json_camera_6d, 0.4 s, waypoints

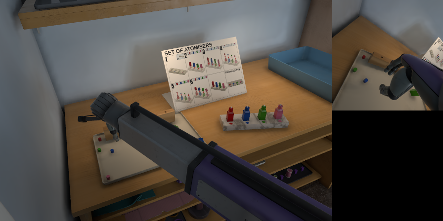R -185 89 892, 6 82 57, -2 -57 82, 36, tips 15 22 122, 24 73 123, 6 73 123, -9 31 78, -18 32 70. Base. Camera 1466, -5 -82 -57
{"arm": {"position": [-0.185, 0.089, 0.892], "rotation": [-0.998, 0.062, 0.015, -0.024, -0.574, 0.818], "gripper": 0.036, "thumb": [0.015, 0.022, 0.122], "index": [0.024, 0.073, 0.123], "middle": [0.006, 0.073, 0.123], "ring": [-0.009, 0.031, 0.078], "little": [-0.018, 0.032, 0.070]}, "base": [0.000, 0.000, 0.000]}

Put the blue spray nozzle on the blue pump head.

{"arm": {"position": [-0.218, 0.136, 0.912], "rotation": [-0.998, 0.060, 0.009, -0.027, -0.574, 0.818], "gripper": 0.036, "thumb": [0.015, 0.022, 0.122], "index": [0.024, 0.073, 0.123], "middle": [0.006, 0.073, 0.123], "ring": [-0.008, 0.031, 0.077], "little": [-0.018, 0.032, 0.070]}, "base": [0.000, 0.000, 0.000]}
